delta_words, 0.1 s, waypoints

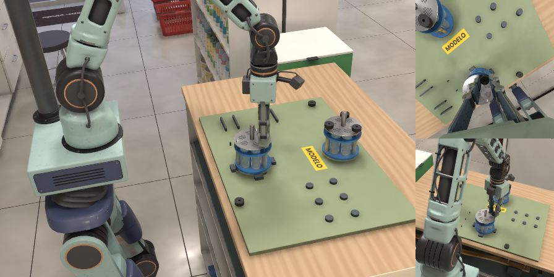R 98 699 1024, 0 100 0, -16 0 -99, 24. Base. Camera 832, -4 56 83, 100 7 0

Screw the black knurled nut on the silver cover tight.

R down 1 cw 26 close 9 B500500500
